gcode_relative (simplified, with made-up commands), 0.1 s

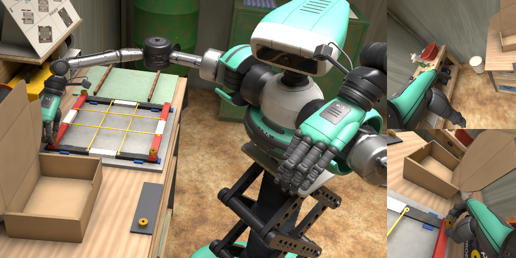R 603 -458 922, -1 -2 -100, 77 63 -2, 16, tips 15 32 124, 24 64 125, 6 62 125, -10 40 64, -21 40 57. L 413 323 1268, 0 0 -100, -100 0 0, 96, tips 15 12 123, 21 -106 124, 4 -106 125, -13 -107 122, -28 -104 102. Base. Camera 933 633 1701, -53 -64 -55, -80 59 9

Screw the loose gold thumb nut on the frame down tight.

T1 G91 G1 X0.0 Y0.0 Z0.0 A0.1 B0.0 C-9.0 S0.1
T1 M100 (thumb) -0.1 -1.0 0.2
T1 M100 (ring) 0.0 -0.1 -1.2
